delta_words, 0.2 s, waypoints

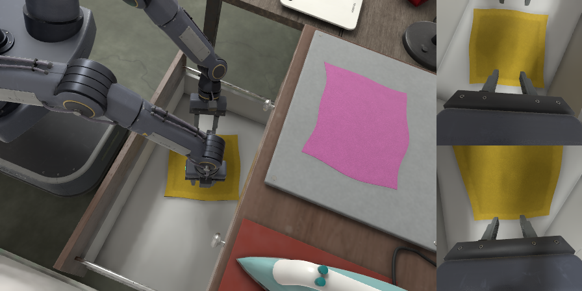R 73 960 334, 0 100 0, 100 0 0, 46. L 77 958 510, 0 89 -46, -100 1 3, 46. Camera 1408, 11 90 43, 99 -12 0

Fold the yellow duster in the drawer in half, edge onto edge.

R right 5 down 7 tipaway 0 L right 2 down 7 near 1 tipnear 1 ccw 1
